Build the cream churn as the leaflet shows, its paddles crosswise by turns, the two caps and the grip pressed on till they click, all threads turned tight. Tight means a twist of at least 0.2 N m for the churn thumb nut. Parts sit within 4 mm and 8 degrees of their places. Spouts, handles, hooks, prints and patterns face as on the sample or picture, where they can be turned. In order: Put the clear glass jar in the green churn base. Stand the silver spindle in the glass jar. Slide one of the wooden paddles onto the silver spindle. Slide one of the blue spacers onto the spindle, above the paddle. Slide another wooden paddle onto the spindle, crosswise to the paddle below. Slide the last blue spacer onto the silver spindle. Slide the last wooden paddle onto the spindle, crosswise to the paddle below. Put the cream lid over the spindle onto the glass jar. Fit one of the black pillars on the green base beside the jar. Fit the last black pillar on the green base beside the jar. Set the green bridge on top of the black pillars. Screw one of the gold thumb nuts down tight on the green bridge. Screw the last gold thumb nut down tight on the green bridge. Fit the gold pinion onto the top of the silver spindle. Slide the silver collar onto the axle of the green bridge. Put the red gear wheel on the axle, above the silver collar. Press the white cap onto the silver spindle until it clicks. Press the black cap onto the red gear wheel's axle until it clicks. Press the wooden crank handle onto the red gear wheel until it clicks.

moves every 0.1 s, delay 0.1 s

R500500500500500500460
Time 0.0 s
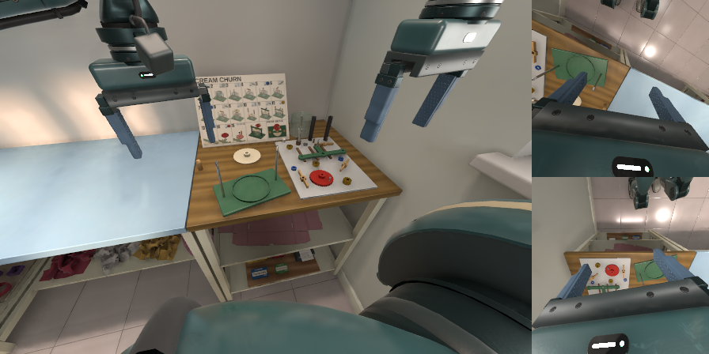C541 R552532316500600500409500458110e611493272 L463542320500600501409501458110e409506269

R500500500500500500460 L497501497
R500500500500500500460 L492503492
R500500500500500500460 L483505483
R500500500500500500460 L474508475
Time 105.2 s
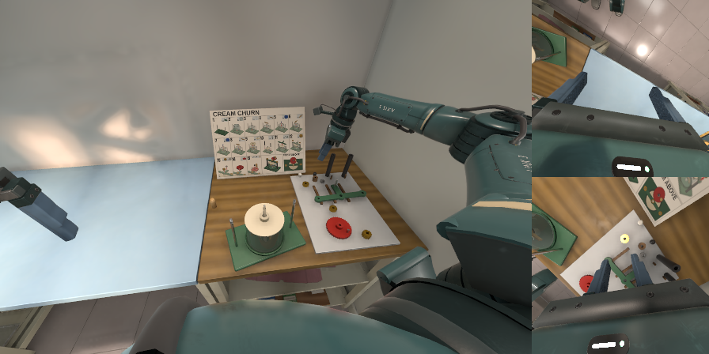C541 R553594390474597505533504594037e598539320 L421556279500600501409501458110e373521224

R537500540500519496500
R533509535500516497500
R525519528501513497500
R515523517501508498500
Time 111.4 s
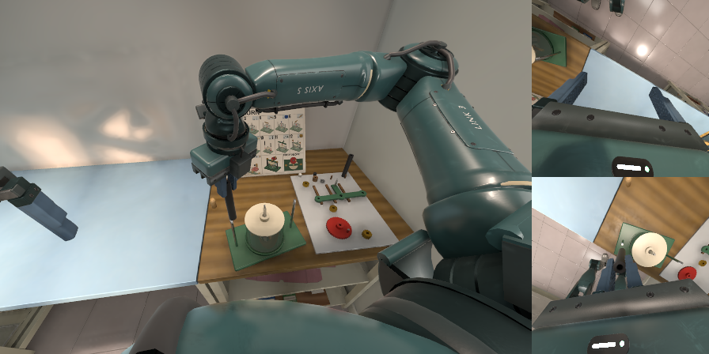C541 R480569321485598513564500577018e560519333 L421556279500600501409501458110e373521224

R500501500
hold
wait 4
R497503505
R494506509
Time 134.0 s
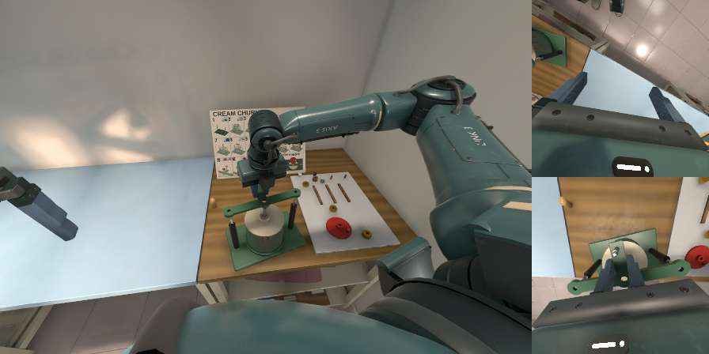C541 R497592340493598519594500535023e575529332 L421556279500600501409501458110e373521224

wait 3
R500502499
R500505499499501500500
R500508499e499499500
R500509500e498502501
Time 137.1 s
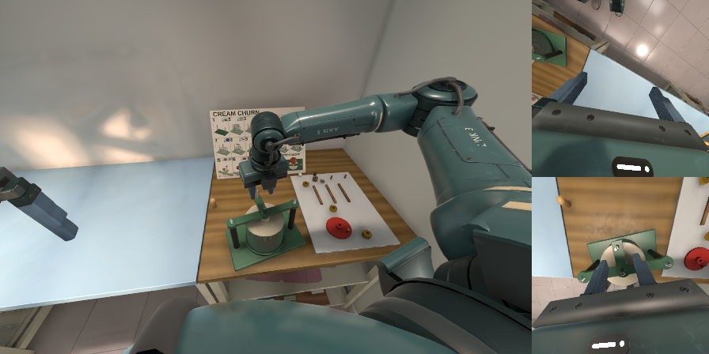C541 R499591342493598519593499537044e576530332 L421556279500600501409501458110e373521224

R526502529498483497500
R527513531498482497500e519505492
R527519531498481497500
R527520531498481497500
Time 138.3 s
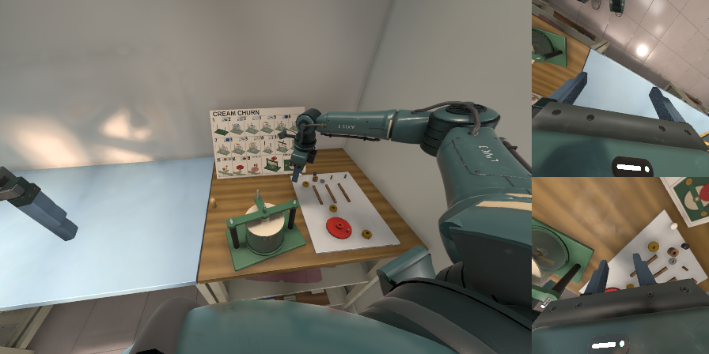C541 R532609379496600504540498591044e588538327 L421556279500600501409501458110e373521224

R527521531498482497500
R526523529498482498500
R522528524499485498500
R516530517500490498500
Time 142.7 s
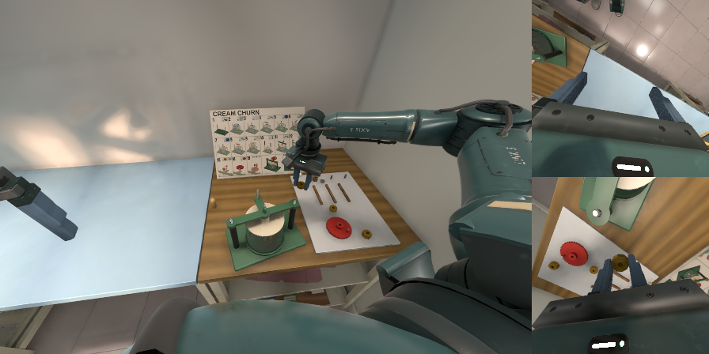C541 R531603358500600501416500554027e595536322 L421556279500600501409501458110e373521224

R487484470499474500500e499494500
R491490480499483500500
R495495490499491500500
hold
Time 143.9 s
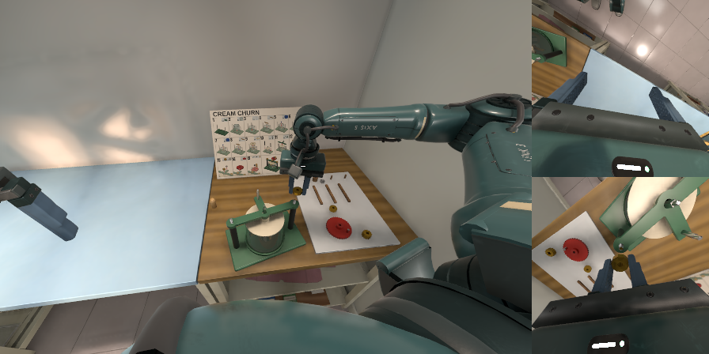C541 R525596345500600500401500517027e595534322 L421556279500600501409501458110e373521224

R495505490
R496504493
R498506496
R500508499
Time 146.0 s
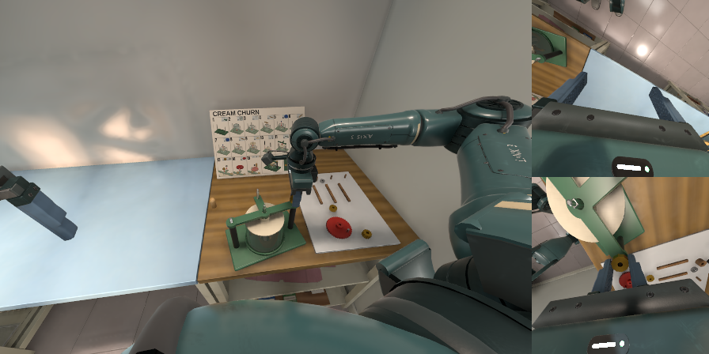C541 R523601341501600499511500599027e594535323 L421555279500600501409501458110e373521224

R499501501501558500500
R499501502501558500500e498498501
R499501502501557500500
R499501502501557500500
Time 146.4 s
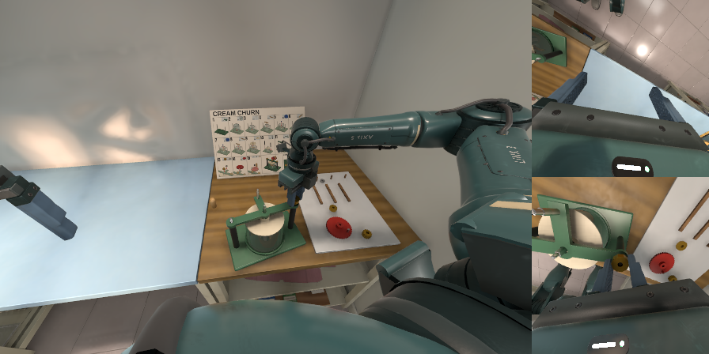C541 R523601341500600499579500561027e594536323 L421555279500600501409501458110e373521224

R500501502501558499500
R500501502501558499500e498499501
R500501502501558499500
R500501502501558499500
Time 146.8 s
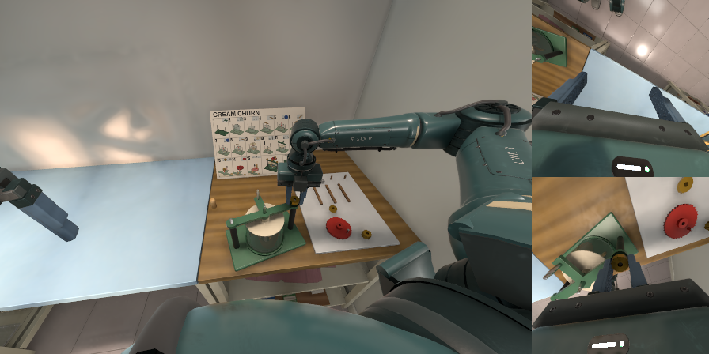C541 R523602341500600499599500485027e595536323 L421556279500600501409501458110e372521224

R500501502501557499500e498498501
R501500502501557499500
R501500502500557499500
R501500502500554499500
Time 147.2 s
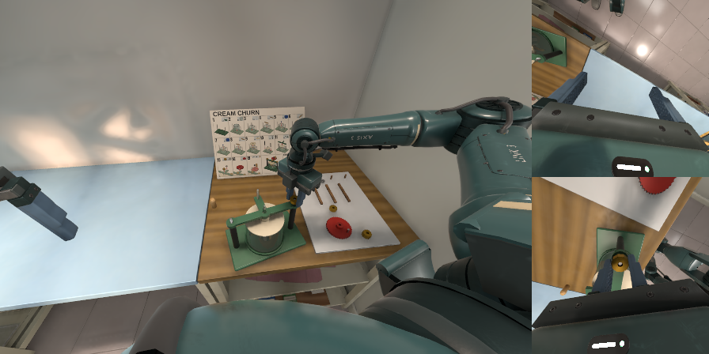C541 R523601341500600500557500418027e594535323 L421555279500600501409501458110e373521224

R501500502500535499500
R501500501500515500500
hold
hold
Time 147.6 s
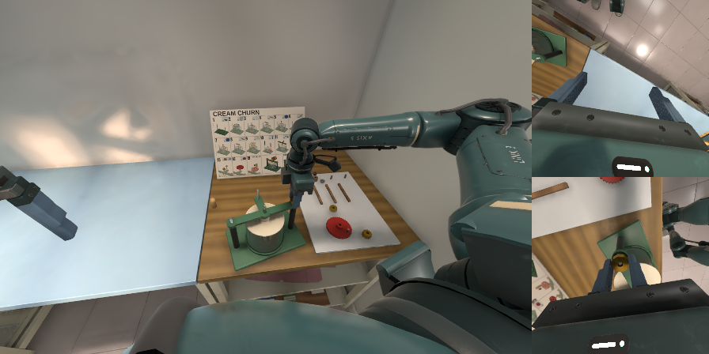C541 R523601341500600500510500400027e595536323 L421555279500600501409501458110e373521224

R501500501500500499510
R501500501500500499509
hold
hold
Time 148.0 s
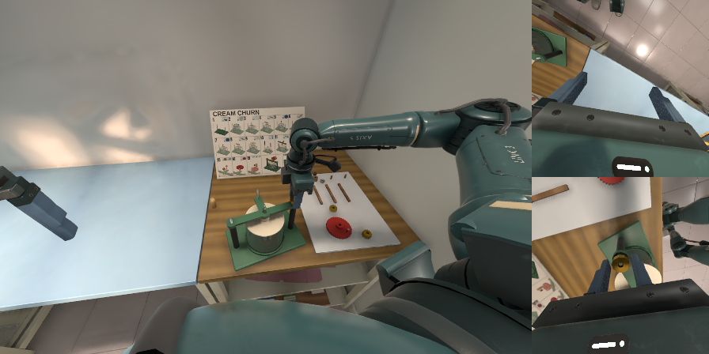C541 R523602341501600500509500400036e594536323 L421555279500600501409501458110e373521224

R500500500500496500500
R500500500500478500500e500497500
R500500500500457500500
R500500500500446500500
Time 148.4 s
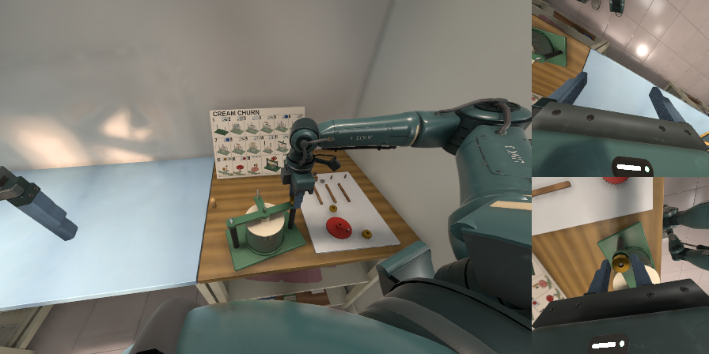C541 R523602341501600500521500402036e594536323 L421556279500600501409501458110e373521224

R500501500500444500500
R500500500500444500500e499498500
R500500500499443500500
R500500500499443500500
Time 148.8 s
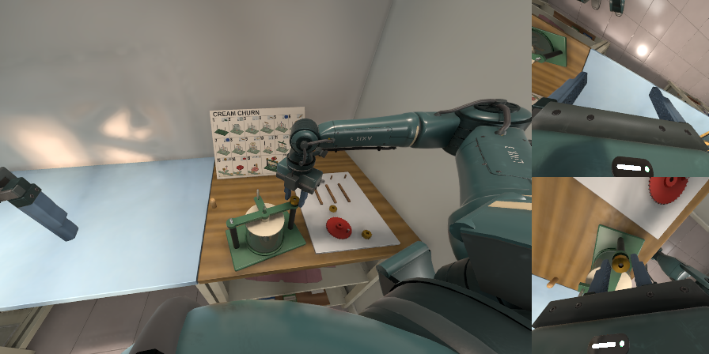C541 R523602341501600500584500446036e594536323 L421556279500600501409501458110e373521224

R500500500500443500500
R500500500500443500500
R500500500500443500500e500499500
R500500500500443500500
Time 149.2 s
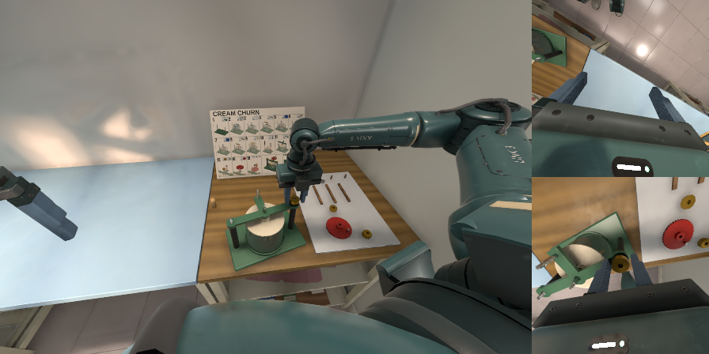C541 R523602341501600500599499513036e594536323 L421555279500600501409501458110e373521224

R500500500500444500500
R500500500499444500500
R500500501499443500500e500498500
R500500500500443500500
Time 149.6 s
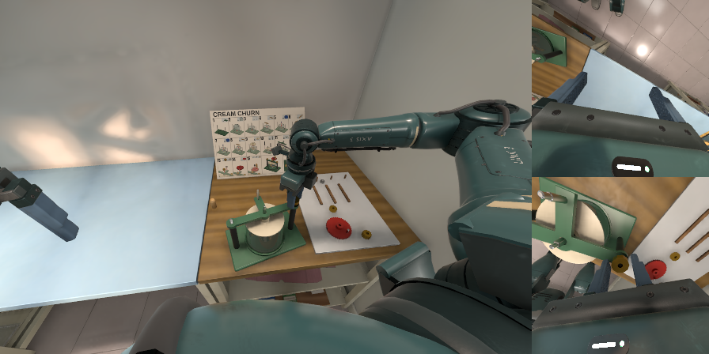C541 R523602341501600500559500581036e594537323 L421556279500600501409501458110e373521224

R500500500500444500500
R500500500500444500500
R500500500500443500500e499497500
R500500500500443500500
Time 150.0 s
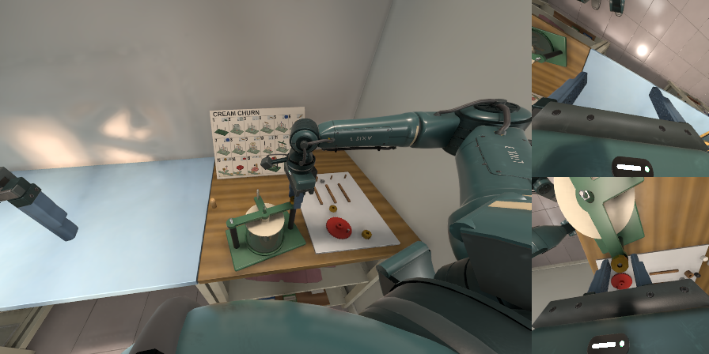C541 R523602341501600500472500596036e594536323 L421556279500600501409501458110e373521224

R500500500499443500500
R500500500499444500500
R500500500500444500500
R500500500500443500500
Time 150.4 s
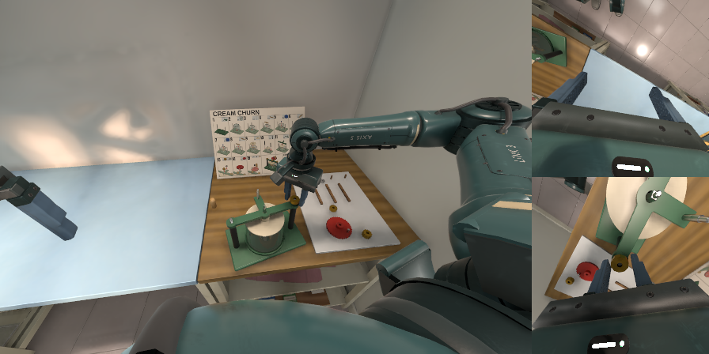C541 R523602341500600500412500547036e594536323 L421555279500600501409501458110e373521224

R500500500500443500500e500497500
R500500500500443500500
R500500500500443500500
R500500500500443499500
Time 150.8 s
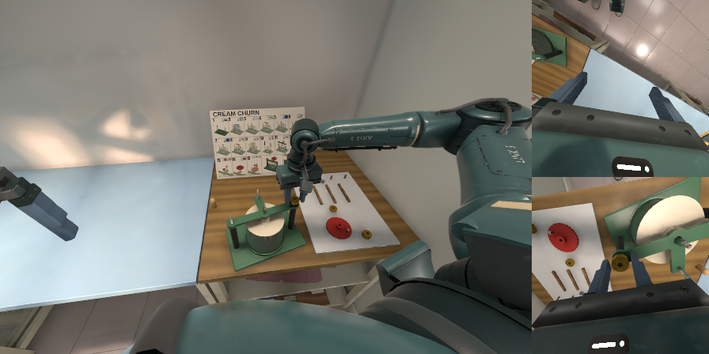C541 R523602341500600500405500468036e594536323 L421556279500600501409501458110e373521224

R500500501500448500500
R500500500500466500500
R501500500500486500500
R500500500
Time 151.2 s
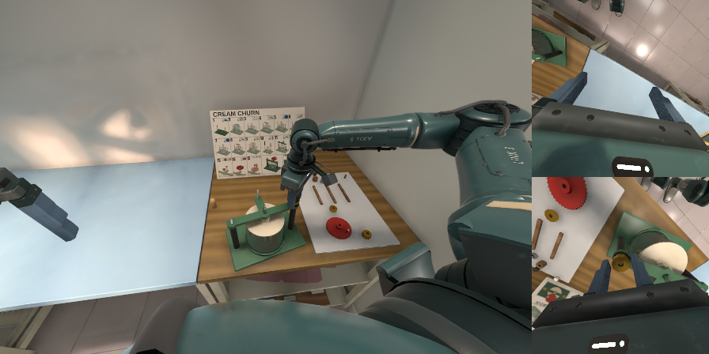C541 R523602341500600500445500417036e595537323 L421556279500600501409501458110e373521224

hold
R500500500500500500464
hold
hold
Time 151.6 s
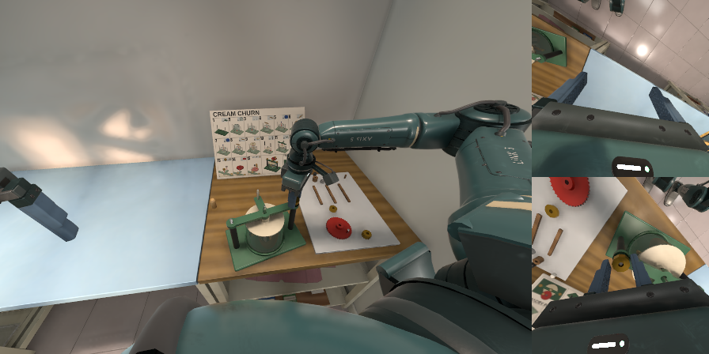C541 R523602341500600500449500414036e595537323 L421556279500600501409501458110e373521224

hold
hold
R500501501
R500501501500504500500
R500501501500523500500e500497500
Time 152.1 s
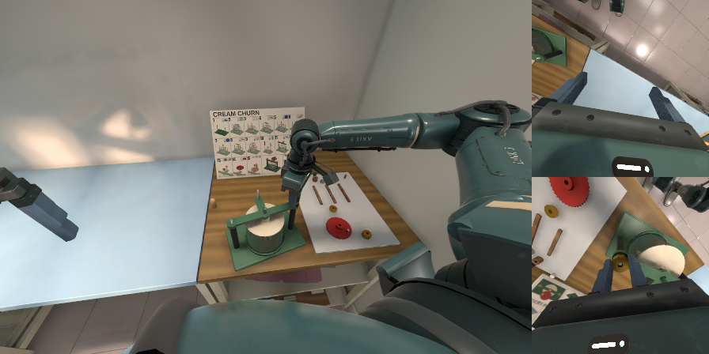C541 R523602341500600500449500414027e595537323 L421556279500600501409501458110e373521224

R500501501500544500500
R500501501500555500500
R500501501500557500500
R500501501500557500500e500499500
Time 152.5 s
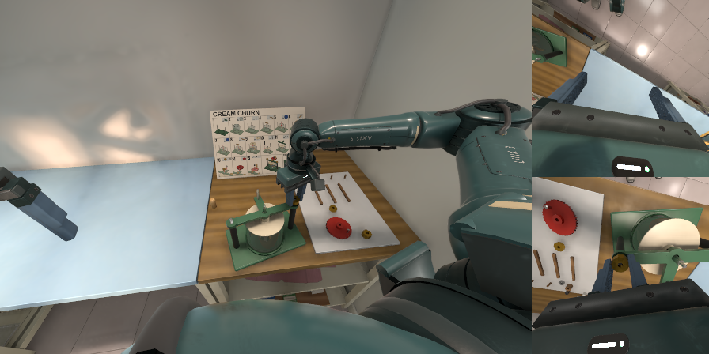C541 R523602341500600500409500458027e594536323 L421556279500600501409501458110e373521224

R500501501500557500500
R500501501500558500500
R500501501501558500500
R500501501500557500500e500498500
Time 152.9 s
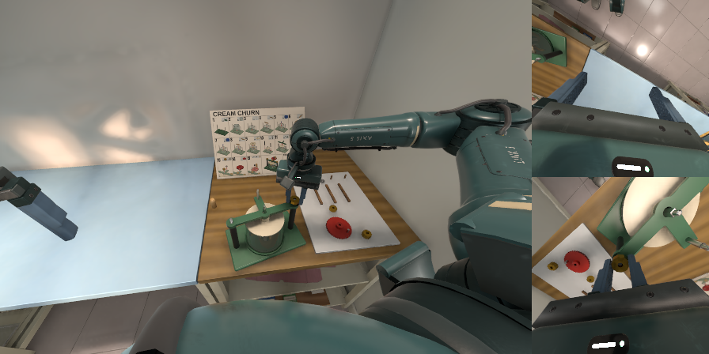C541 R523602341500600500407500536027e594536323 L421556279500600501409501458110e373521224

R500501501500557500500
R500501501501557500500
R500501501500557500500
R500501501500557500500e500498500
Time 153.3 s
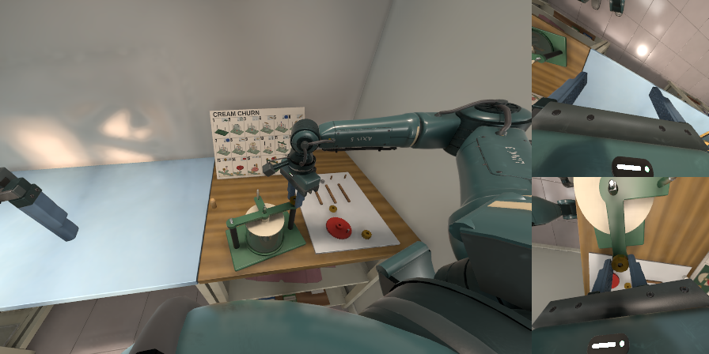C541 R523602341500600500462500593027e595536323 L421556279500600501409501458110e373521224

R500501501501557499500
R500501501500557499500
R500501501500557500500
R500501501501557500500e499498500
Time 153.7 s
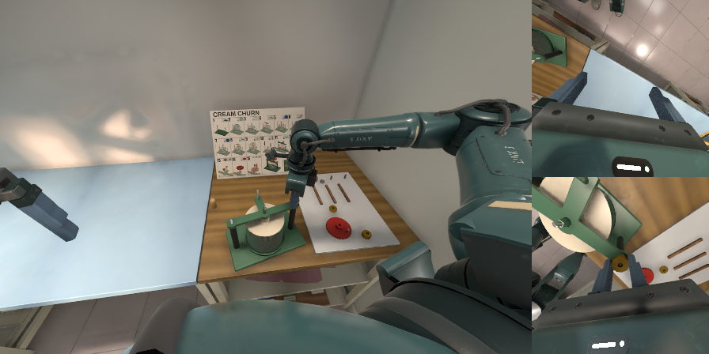C541 R523602341500600499541500591027e594536323 L421556279500600501409501458110e373521224

R500501501501557500500
R500500501501557500500
R500500501501557500500
R500500502501557500500
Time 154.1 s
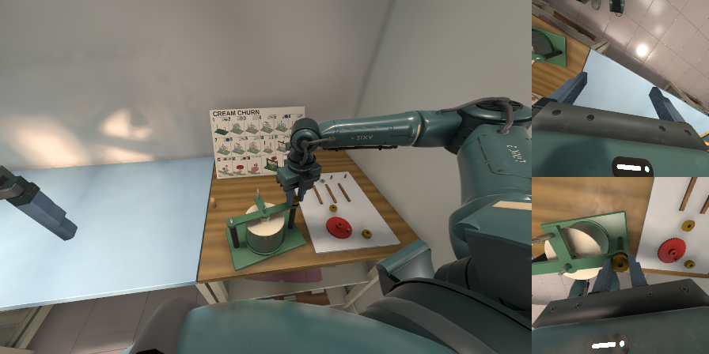C541 R523602341500600500590500543027e595535323 L421555279500600501409501458110e373521224

R500500502501557499500e499498501
R500500502501557499500
R500500502501557500500
R500500502501556499500e499500501
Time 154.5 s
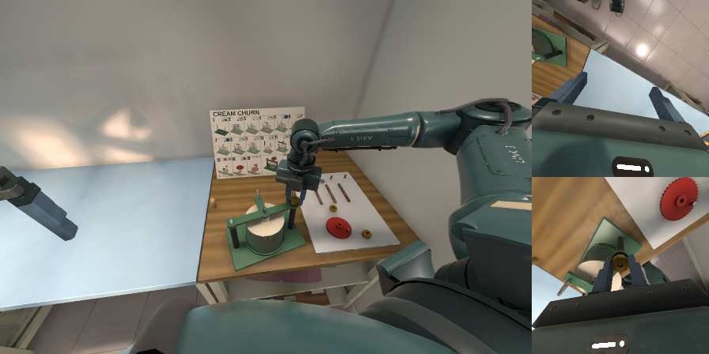C541 R523602341500600500593500464027e594536323 L421555279500600501409501458110e373521224

R500500501500557499500
R500500501500557500500e500498500
R500500501500553500500
R500500501500535500500
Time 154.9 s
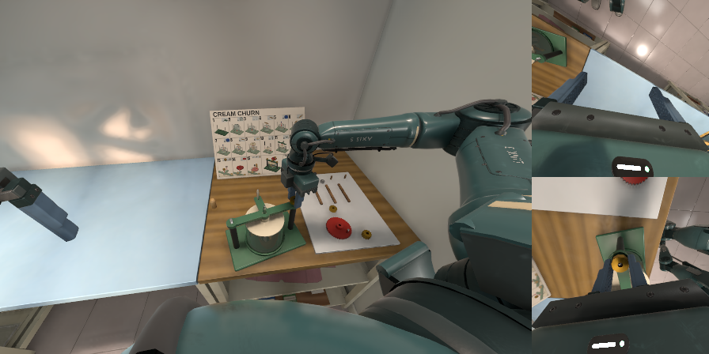C541 R523602341500600500530500405027e594536323 L421556279500600501409501458110e373521224

hold
hold
hold
R501500501500500500510
R501500501500500500509
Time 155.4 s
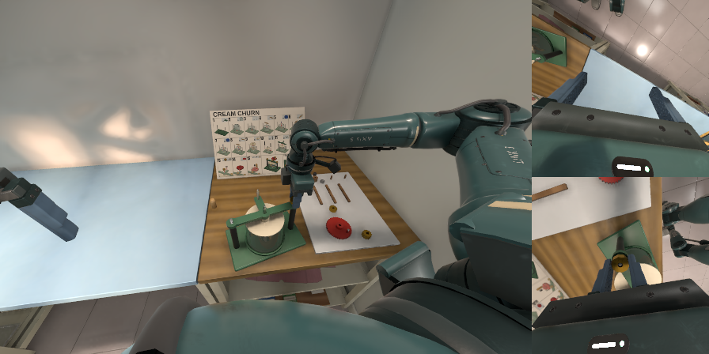C541 R523602341500600500509500400027e594536323 L421556279500600501409501458110e373521224

hold
hold
R499500500500488500500
R499500500500466500500
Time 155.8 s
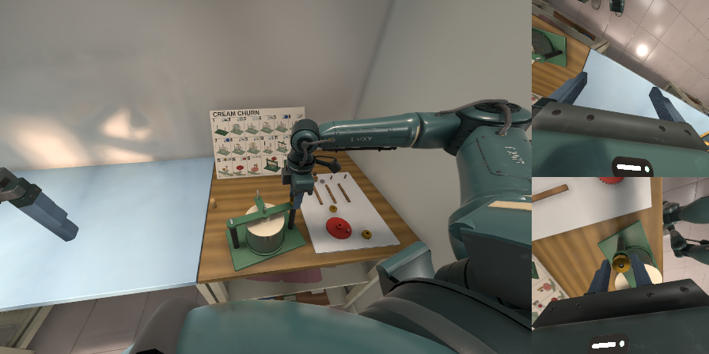C541 R523602341500600500509500400036e595536323 L421556279500600501409501458110e373521224

R500500500500450500500e500498500
R500500500500444500500
R500500500500443500500
R500500500500443500500
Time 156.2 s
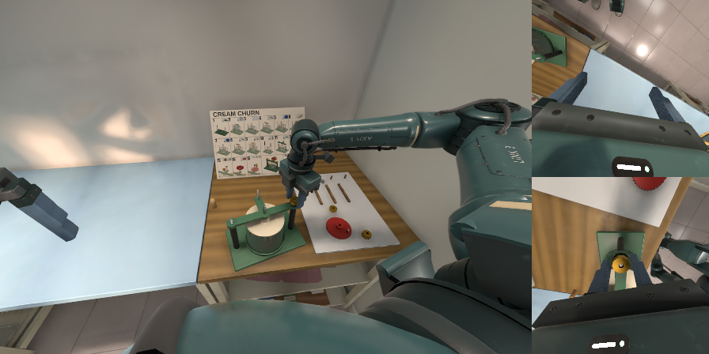C541 R523602341500600500564500423036e594536323 L421556279500600501409501458110e373521224

R500500500500443500500
R500500500500444500500e500499500
R500500500500444500500
R500500500500443500500
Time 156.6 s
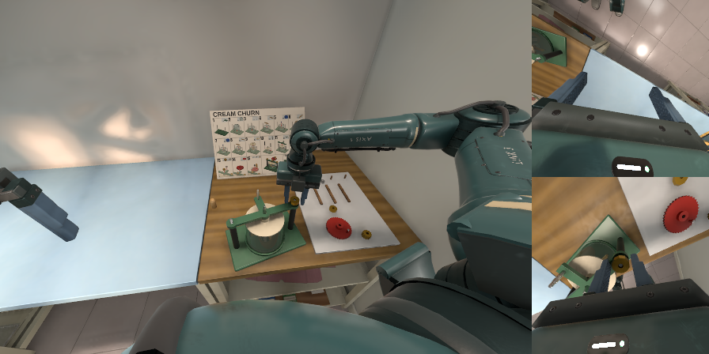C541 R523602341500600500599500483036e594537323 L421556279500600501409501458110e373521224

R500500500500443500500e499497500
R500500500500444500500
R500500500500444500500
R500500499500443500500
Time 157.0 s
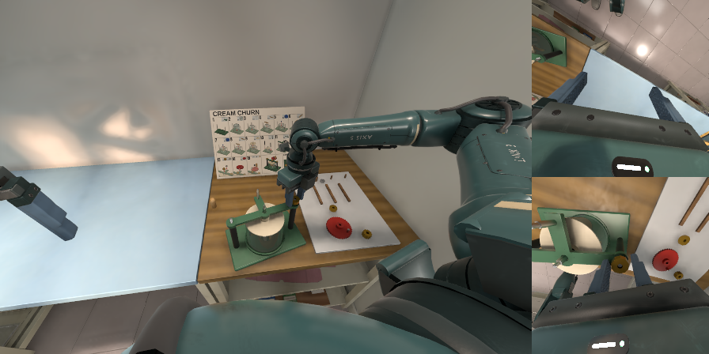C541 R523602341500600500574500567036e594535323 L421555279500600501409501458110e373521224

R501500500500443500500
R500500500500443500500e500499500
R500500500500443500500
R500500500500443500500
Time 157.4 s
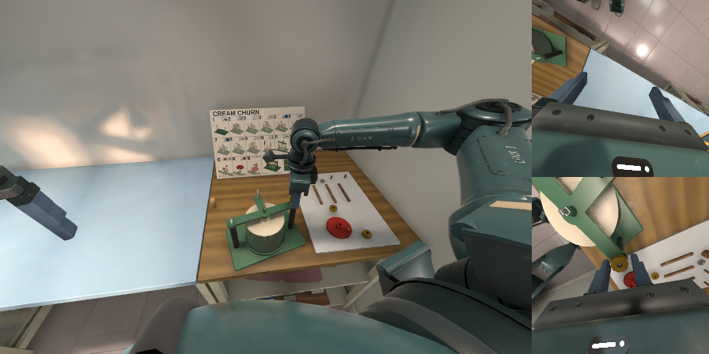C541 R523602341500600500502500600036e595536323 L421555279500600501409501458110e373521224

R500500500499444499500
R500500500500443499500e498499501
R500500500500443500500
R500500500499443500500
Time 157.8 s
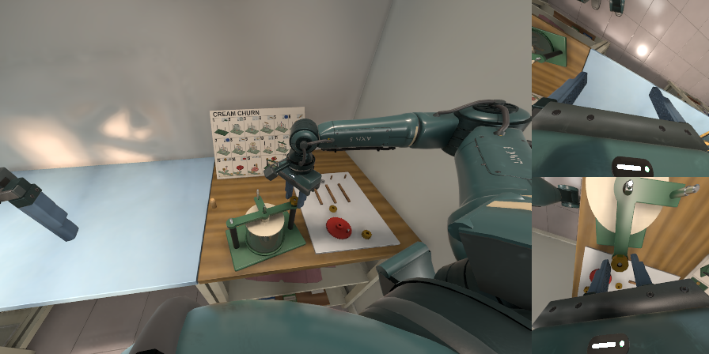C541 R523602341501600500429501571036e594536323 L421556279500600501409501458110e373521224

R500500500499444500500
R500500500500444500500e499497500
R500500500500443500500
R500500500500443500500
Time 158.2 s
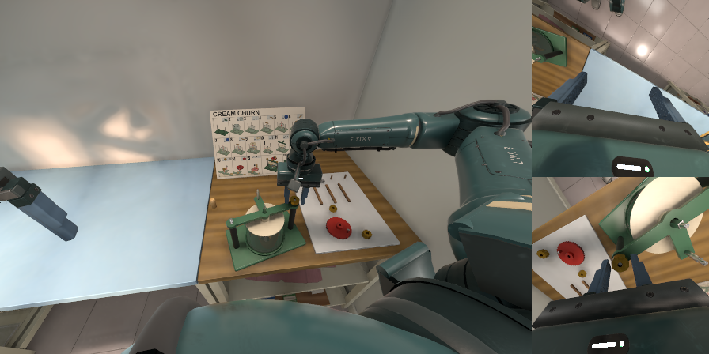C541 R523602341501600500400501498036e594536323 L421556279500600501409501458110e373521224

R500501500499443500500
R500500500499444500500
R500499500500455500500
R500500500500476500500
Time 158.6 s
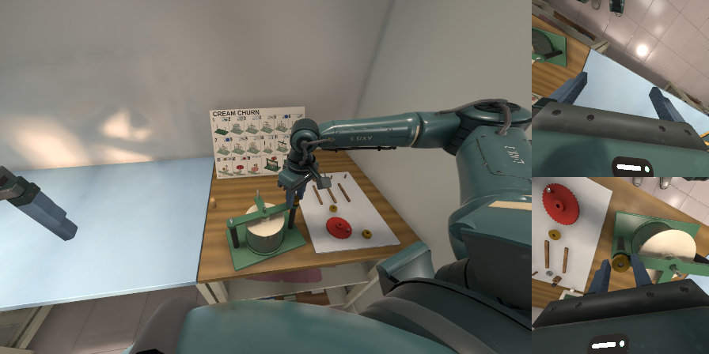C541 R523602341500600500425500433036e594536323 L421555279500600501409501458110e373521224

hold
hold
hold
R500500500500501500464
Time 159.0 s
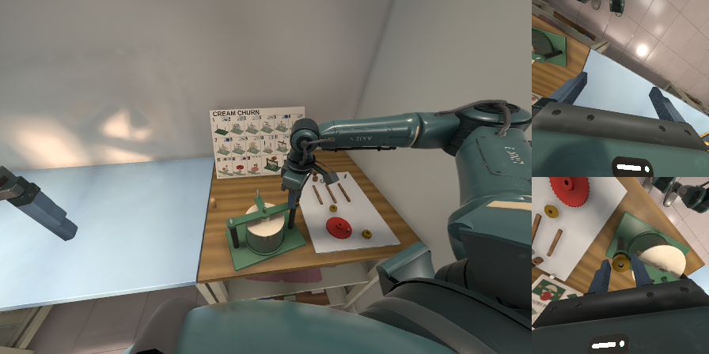C541 R523602341500600499449500414036e594536323 L421555279500600501409501458110e373521224

Re500497500
hold
hold
hold
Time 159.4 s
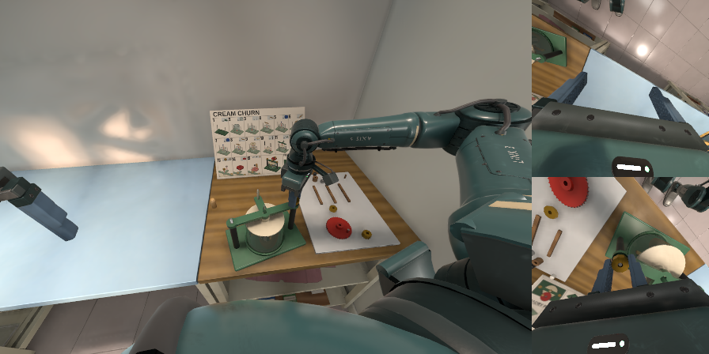C541 R523602341500600499449499414027e594536323 L421556279500600501409501458110e373521224

hold
R500501501501512500500
R500501501501533500500
R500501501501550500500
R500501501501556500500e500498500
